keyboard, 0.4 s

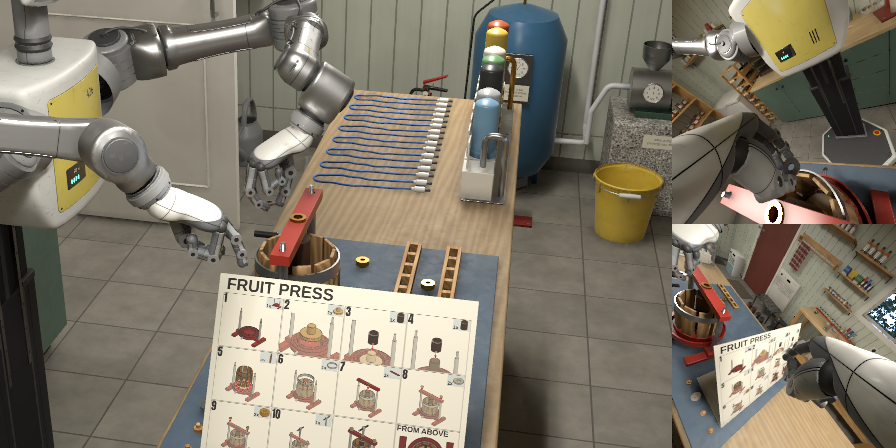R -182 740 1317, 0 100 0, 97 0 25, 0, tips 27 85 102, 31 118 131, 5 43 69, -11 41 63. L -100 818 1725, 1 100 -2, 91 0 42, 17, tips 16 -33 134, 26 -69 136, 7 -64 134, -12 -46 60. Base. Camera 1110, 1 45 89, 100 -2 0

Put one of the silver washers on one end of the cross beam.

L> d54 r17 w68 e14 x12 thumb -1 9 3 index 1 -4 1 middle 0 -4 2 ring 1 1 3
